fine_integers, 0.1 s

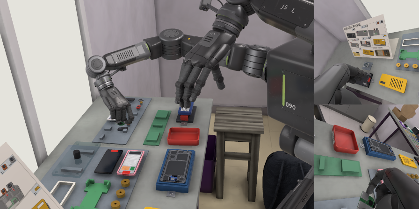R 472 -459 62, 0 -1 -100, -16 99 -1, 18, tips 17 24 107, 19 68 109, 6 45 63, -10 43 56, -22 41 51. L 478 -5 343, 0 0 -100, -100 0 0, 96, tips 15 12 123, 21 -106 124, 4 -106 125, -13 -107 122, -28 -104 102. Base. Camera 915 527 660, -46 -77 -45, -84 54 -7
47219,-45937,6157,-2492,31312,-109,1766,1745,2390,10727,1858,6775,10859,616,4536,6281,-982,4274,5633,-2175,4143,5071,47791,-548,34266,22213,-22211,-38,9600,1505,1198,12309,2108,-10566,12423,399,-10620,12530,-1253,-10689,12155,-2813,-10438,10221,0,0,0

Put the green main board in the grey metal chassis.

46736,-43879,6822,598,31383,-88,285,1842,3794,10202,2017,5406,10241,618,4539,6272,-995,4261,5617,-2140,4146,5059,47815,-538,34252,22220,-22213,-16,9600,1505,1198,12309,2108,-10566,12424,399,-10620,12530,-1253,-10689,12155,-2813,-10438,10221,8,6,-1
